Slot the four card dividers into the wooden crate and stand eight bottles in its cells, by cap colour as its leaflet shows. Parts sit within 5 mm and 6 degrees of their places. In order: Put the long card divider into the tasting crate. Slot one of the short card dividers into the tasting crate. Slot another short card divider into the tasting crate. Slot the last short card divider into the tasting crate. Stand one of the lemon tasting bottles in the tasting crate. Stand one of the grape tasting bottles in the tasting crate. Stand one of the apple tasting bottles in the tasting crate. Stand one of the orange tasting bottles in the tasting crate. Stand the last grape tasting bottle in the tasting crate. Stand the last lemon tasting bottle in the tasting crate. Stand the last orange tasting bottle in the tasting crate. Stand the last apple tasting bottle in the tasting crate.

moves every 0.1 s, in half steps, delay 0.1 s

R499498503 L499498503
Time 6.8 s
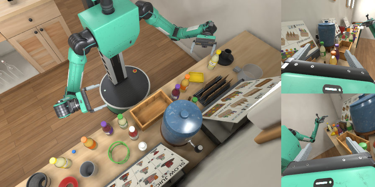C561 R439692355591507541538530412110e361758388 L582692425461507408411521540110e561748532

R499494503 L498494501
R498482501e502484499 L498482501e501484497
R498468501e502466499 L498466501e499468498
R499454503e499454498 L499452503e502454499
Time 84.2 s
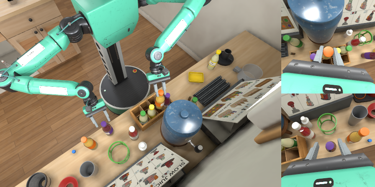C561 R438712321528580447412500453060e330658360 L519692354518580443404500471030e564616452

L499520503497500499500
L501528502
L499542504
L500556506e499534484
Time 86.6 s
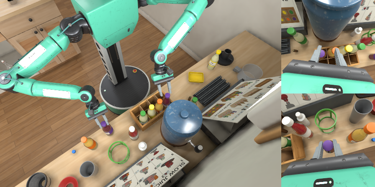C561 R437722320528580447412500453030e331660360 L530700364522580444407500464042e572619460

R499494504 L586480576500486500503e544486584
R499476504 L586490576500484500500e542494585
R499450503 L586494576500484500503e538500584
R501418502 L586498578500484500500e537504587
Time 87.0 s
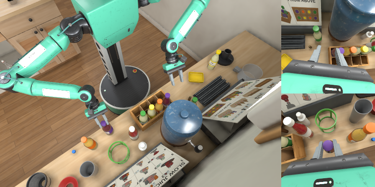C561 R437718320528581448412500453030e330659360 L548698379528579446411500454047e581617479

R503394503 L587500580500484500504e533510590
R509382507 L587504580500484500500e530514591
R522384514497496499500 L586508578499484498503e525516591
R545398527497492499500 L586510576499484498500e523532591
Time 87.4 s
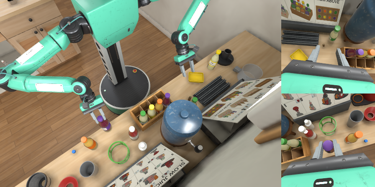C561 R439696322528581449412500452030e331655360 L566699395534579449417500444054e588620499

R571418541497490499500 L586512576500484500504e523550596
R591448553497486499500 L586514578500484500500e516546596
R603476559499484498500 L588514577500484500500e508538595
R602500562500484500500e604518445 L585514579500484500500e501540589
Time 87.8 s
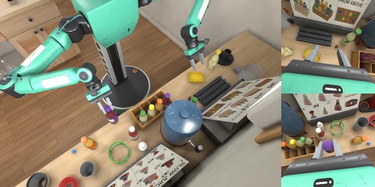C561 R456685331533581451417500444030e347658349 L584702411539579453424500435058e591628519

R600512563500484500500e606518452 L584514577499484498500e498548592
R598520561500484500500e605520461 L584514577499484498500e493550589
R592526557502484499500 L585518579500484500500e488542582
R576520548500486500500 L584518577500484500500e485532573
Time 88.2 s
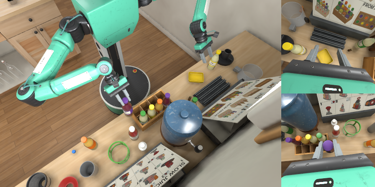C561 R477690343538581455424500435030e368662340 L601706427545579458432500427058e590638539

R555516536500490500500 L581518575499484498500e483524561
R529506522 L581518575499484498500e482522557
L579516574499484498500e482520551
L567514564499486498500
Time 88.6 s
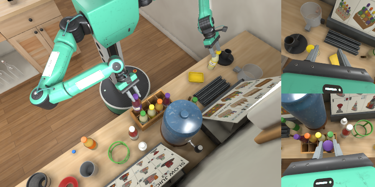C561 R485692348540581457427500432030e377664339 L619710443549579463440499420058e585643553

L551512550502490499500
L528506526502494499500
hold
hold
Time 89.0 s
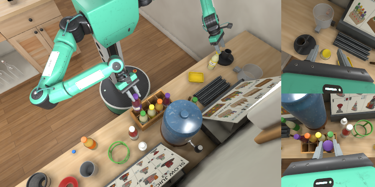C561 R485692348540581457427500432030e377664339 L626712449551579466444500417058e584645557

L496496501
hold
hold
R496496501 L496496499
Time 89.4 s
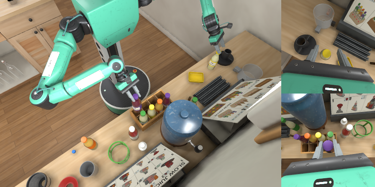C561 R485692348540581457427500432030e377664339 L626712450551579466445500417058e584645557

R496496499 L493496498
hold
R496496499
hold
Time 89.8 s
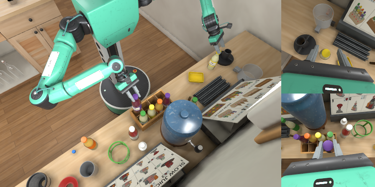C561 R484692348540581457427500432030e377664339 L625712449552579466445500417058e584645557

hold
R496506501 L498498501
R497516499
R497524499
R498530501
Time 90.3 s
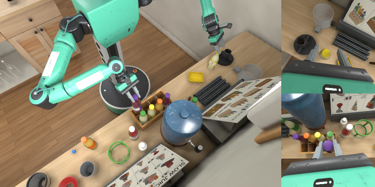C561 R485695347540581457427500432030e376666339 L625712449551579466445500417058e584645556

R497546503
R497562503
R496570501
R496570501
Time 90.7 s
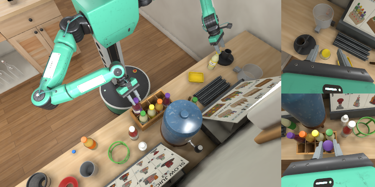C561 R485706347540581457427500432030e375672341 L625712449551579466445500417058e584645556

R497556503
R497540503e501512504
R497524503
R496518501
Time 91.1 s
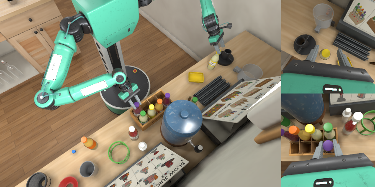C561 R485718347540581457427500432030e374676342 L625712449551579466445500417058e584645556

hold
R498500501
hold
hold
R498502501502500499512 L498518505500500500496
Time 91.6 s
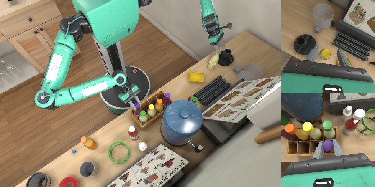C561 R484720347540581457427500432030e374676342 L625712449551579466445500417058e584645556

L497538510500500500487
L498546507
R498494501 L498540505498500501494
R496472501 L496524501
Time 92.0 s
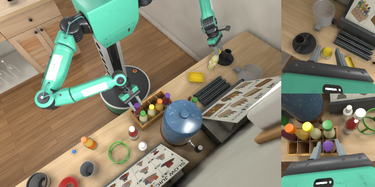C561 R485720347540581458427501432042e374677342 L625719450551579466444500417039e584646555

R493448498 L496508501500500500460
R471432485500502500500 L498498501
R446432466498504501500
R423448450498508501500
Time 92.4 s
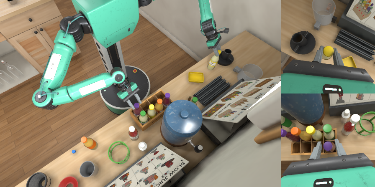C561 R481710345540581457426500433042e368670342 L625722450551579465444499417030e584647555

R412468442500508500505e405460527
R404486436499508498500e395462539
R403494434499508498512e399466546 L498494501
R402504437499510498500e403470551 L499476503
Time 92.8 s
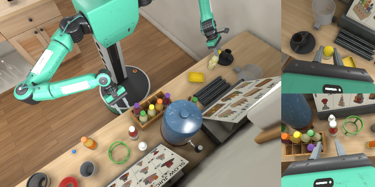C561 R463704333538581454422500437042e347663349 L625722450551579465444499417030e584646555

R404506438497510499517e414470551 L498452501
R402510439498508501500e423472552 L498420501
R402512437500508500500e431468551 L497394499
R402514437499508498500 L490382497
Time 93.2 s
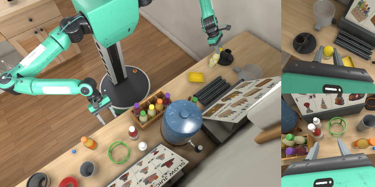C561 R443705319535580451419500442059e330656361 L625711451551579466444500417030e583645558

R404516436497510499500 L478384491499502496500
R404518436497510499500 L452400478499508498500
R409518439498508501500 L427420466497512499500
R420516447500506500500 L407444458497514499500
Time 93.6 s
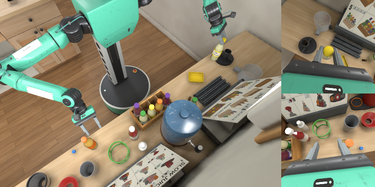C561 R423709306532579448415500447059e320651371 L618690448549579465441500419030e583643559

R438512462499506498500 L397462453497516499500e513470464
R465506478 L393472448500516500500
R487502494 L395478448500516500500
L394484446500518500500
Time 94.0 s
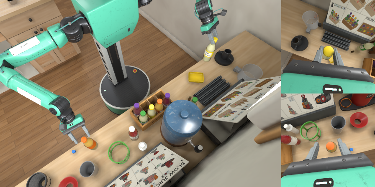C561 R413712298531579447413501450059e317648374 L598683437546579459433500426030e586636550

L396484445498518501500e517464426
L397482442498518501500e514454419
L399480440500518500500
L400480437500518500500
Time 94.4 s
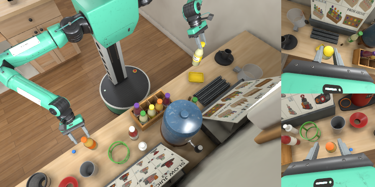C561 R413712299531579447413501450059e317648374 L577680425540579453424500435030e589628534

L400482437500516500500e504460397
L402484437500516500500e496456391
L405482434500518500500e492462393
L407484433498518501500e483466390
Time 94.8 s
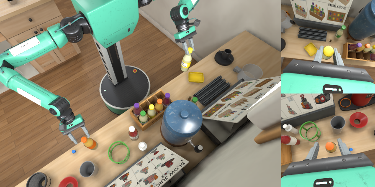C561 R413712298531579447413501450059e317649374 L557677411534579450417500444030e589620512

L408488430498518501500e478472389
L409490428499518498500e474476388
L409492428500518500500e466480389
L413498426500516500500e463486394
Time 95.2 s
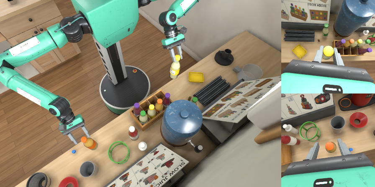C561 R413712298531579447413501450059e317648374 L538675395528579446411500455030e584614489

L415502426498516501500e458492396
L418510423498516501500e459504400
L421520424500516500500e458514403
L429538429500516500500e458526409
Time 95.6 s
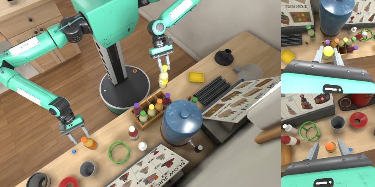C561 R413712298531579447413501450059e317648374 L520677378521579443406500466030e575614467

L438552439498514501500e462534420
L461558461498510501500e473538442
L481554483e485536463
L497532497
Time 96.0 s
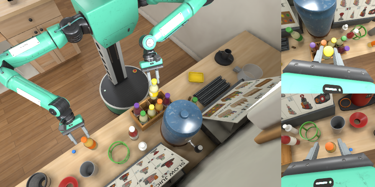C561 R413712298531579447413501450059e317648374 L509688366516579441404500474030e569621455

L501510504
R499496503
hold
hold
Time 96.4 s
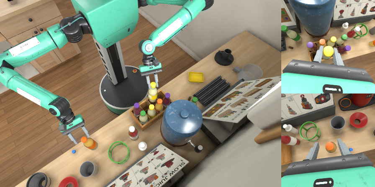C561 R413712298531579447413501450059e317648374 L509692366516579441403500474030e569622454

hold
R503496503
R504496505 L504496505
hold
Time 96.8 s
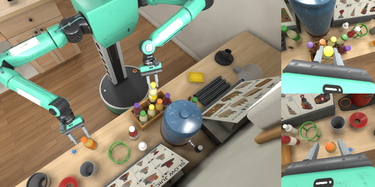C561 R413712298531579447413501450059e317649374 L509692366516579441403500474030e569622454

hold
hold
L499506504
L502516506
L502524506
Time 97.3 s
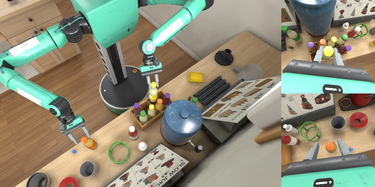C561 R413712299531579447413501450059e317649374 L509693366516579441404500474030e570624454

L501530504
L499546504e497528486
L499562504e493536481
L499570504
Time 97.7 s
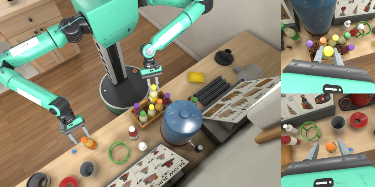C561 R413712299531579447413501450059e317648374 L510702366516579441403500474030e570630452

L499568504
L499554504
L498540507
L498526507e492516490
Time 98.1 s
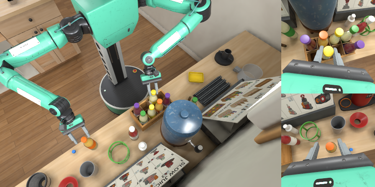C561 R413712298531579447413501450059e317648374 L510715366516579441404500474030e570639450

L499518504
L501506502
hold
L501498504
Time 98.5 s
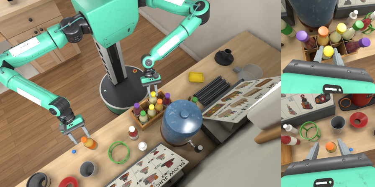C561 R413712299531579447413501450059e317649374 L509719366516579441403500474030e569640449

hold
R501502502500500500496 L501500504500500500512
R499520503
R496538501500500500490
R498546501
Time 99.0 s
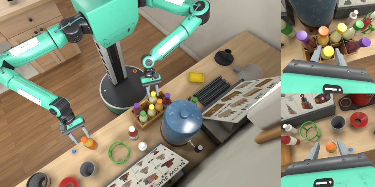C561 R413715299531579447413501450046e318649373 L510719366516579441403500474042e569640449

R498540501498500501494 L499494503
R501524502 L499476503
R501506504500500500460 L502454506
L513432514e510452522
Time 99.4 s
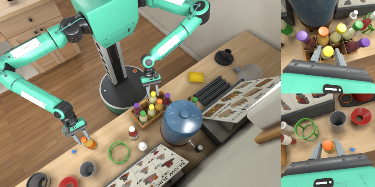C561 R413722298531579447413500450031e319650372 L510717366516579441404500474042e570638450

L525420529
R499496504500500500500 L544426546
L558444563500498500507e541462577
L567458572e544468589
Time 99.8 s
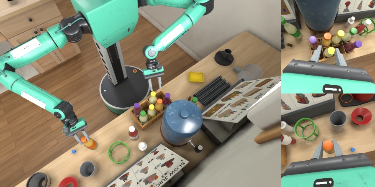C561 R413722298531579447413500450030e319650372 L516702373516579441404500474042e577627463

R501492504 L569468576499498498514
R501476504 L571476577
R501454502 L573480576502498499500e539494605
R499426503 L574484578500496500500e532494610
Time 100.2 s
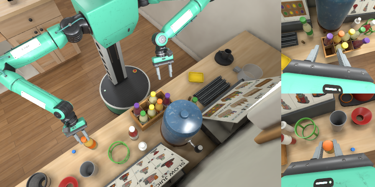C561 R413720298531579448413501450030e318649372 L530696388517579441404500473057e586624484

R501402504 L572488579e527502614
R505390507 L570498579500498500500e524516617
R515386512 L568508574502498499503e516520607
R529394522497496499500 L551528554e511528574
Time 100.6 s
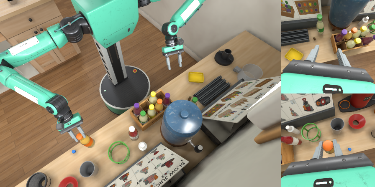C561 R413701299530580448413500450030e316648375 L545695404518579441404500471059e591627509

R545402531498494501500 L531538534500498500500e507530540
R561416540498494501500 L512530515
R574428548499492498500 L504510505
R581442557499492498500
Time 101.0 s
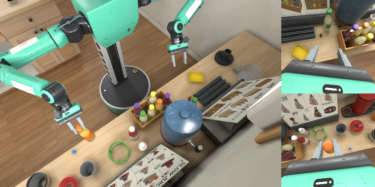C561 R423682306532580449415500447030e321650369 L550701410518579441405500470060e592631514

R583448562499490498500
R586456563497490499500 L499498504
R588462565499490498500e570510440
R590468564500490500500e582506438
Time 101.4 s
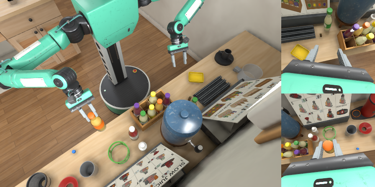C561 R440673318536579451419500441030e334653357 L550701410519579442405500470060e592631514

R590470564500490500500
R590476564500490500500
R591478566499490498500
R591480566499490498500
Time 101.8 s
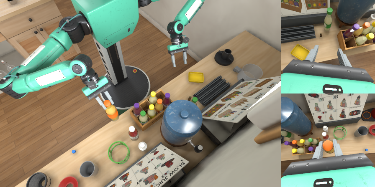C561 R459668330539580454423500436030e353654345 L550701410519579442405500470060e592631514

R591480566499490498500
R589480567500490500500e615494464
R589484567500490500500e613490471
R589496567500490500500e614492480
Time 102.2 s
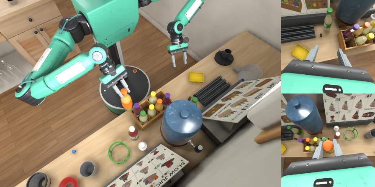C561 R478665344542580457428500431030e376653338 L550701410519579442405500470060e592631514

R586514563500492500500e603502485
R569544552499492498500
R549572538499494498500
R522594522
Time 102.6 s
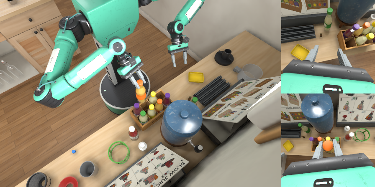C561 R495671355545579459432500426030e393657336 L551701410519579441405500470060e592630514

R506596511
R497582503
R496558501
R496528501
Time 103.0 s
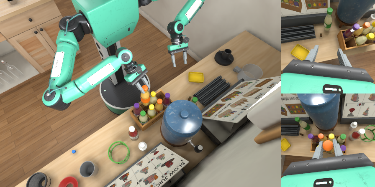C561 R498690357545579459433500426030e392666337 L551701410519579441405500470060e592630514

hold
hold
R496496501
hold
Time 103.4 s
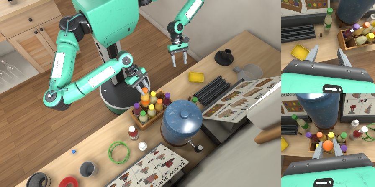C561 R497693357545580459433500426030e392667338 L551701410519579441405500470060e592630514

hold
R496496501 L496498501
L496498499
R496496501
R496496501
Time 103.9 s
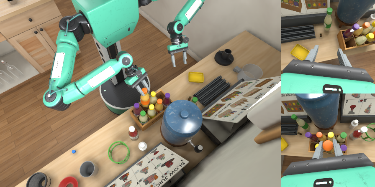C561 R497693357545580459433500426030e391667338 L550701410519579441405500470060e592630514

hold
hold
R501504502
R500514500
R500524500
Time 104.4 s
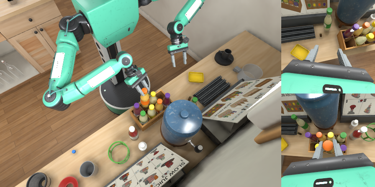C561 R497694357545580459433500426030e391668338 L550701410519579441405500470060e592630514

R498530501e496512501
R497548503e492520503
R496562501e494526506
R499570503
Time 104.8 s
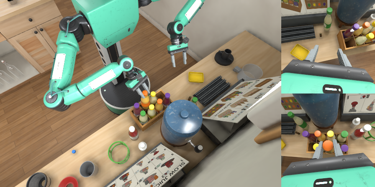C561 R497703356545579459433500426030e390672339 L550701410519579441405500470060e592631514

R499568503
R497554503
R497538503
R497526503
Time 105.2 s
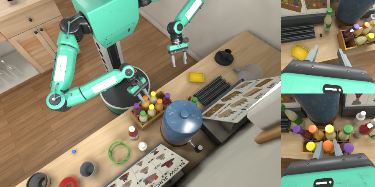C561 R497716356545580459433500426030e388678340 L550701410519579441405500470060e592631514

R497518503
R499508503
hold
hold
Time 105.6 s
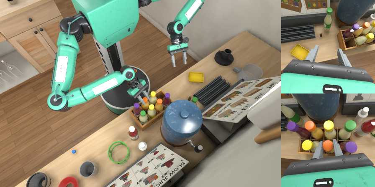C561 R497720357545580459433500426030e388680341 L550701410519579441405500470060e592631514

R498500501500500500512 L508498474
L518498443e499494454
R498500501 L527498414497500499500e493490432
R498496501 L534500402e491492425
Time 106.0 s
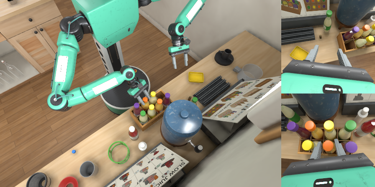C561 R497720357545580459433500426042e388680341 L553701402519579441405500470060e591629506

R498474501 L534500397497500499500e490500423
R494448500 L534498397497500499500e488504424
R473430490500502500500 L536502396e483502419
R448426478500506500503 L536508396497500499500e481510420
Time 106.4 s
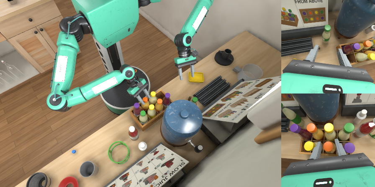C561 R497714356545580459433500426042e387676340 L561701381519578440405500470060e588629490

R424438465500508500500 L532518398496500499500e478518419
R407460458500510500508 L531530407
R399476453500512500500e386464520 L524542430
R398484451499512498507 L515546459497500499500
